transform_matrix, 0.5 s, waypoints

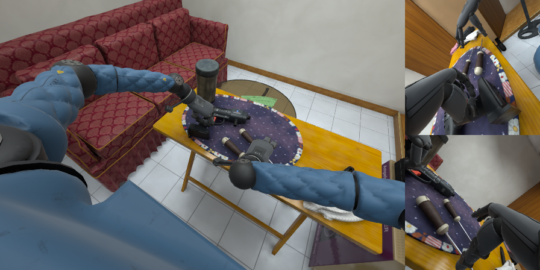R 510 62 815, 37 -13 -92, 93 3 37, 96, tips 17 -13 122, 29 106 123, 6 107 125, -18 107 121. L 562 318 793, 17 -2 -99, -25 97 -6, 0, tips 18 -37 107, 24 -52 108, 6 -44 69, -13 -41 61. Camera 129 45 1335, 53 35 -77, 55 -83 0
right matrix: 0.021 0.930 0.366 0.510 0.991 0.029 -0.129 0.062 -0.131 0.366 -0.922 0.815; gripper: 0.096; thumb: 0.017 -0.013 0.122; index: 0.029 0.106 0.123; middle: 0.006 0.107 0.125; ring: -0.018 0.107 0.121
left matrix: -0.953 -0.250 0.171 0.562 -0.257 0.966 -0.018 0.318 -0.161 -0.062 -0.985 0.793; gripper: 0.000; thumb: 0.018 -0.037 0.107; index: 0.024 -0.052 0.108; middle: 0.006 -0.044 0.069; ring: -0.013 -0.041 0.061

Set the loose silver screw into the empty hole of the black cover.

right matrix: 0.020 0.930 0.366 0.510 0.991 0.029 -0.129 0.062 -0.130 0.365 -0.922 0.815; index: 0.029 0.106 0.124
left matrix: -0.965 -0.231 -0.121 0.561 -0.247 0.958 0.144 0.319 0.083 0.169 -0.982 0.791; thumb: 0.018 -0.039 0.106; index: 0.024 -0.051 0.107; middle: 0.006 -0.044 0.070
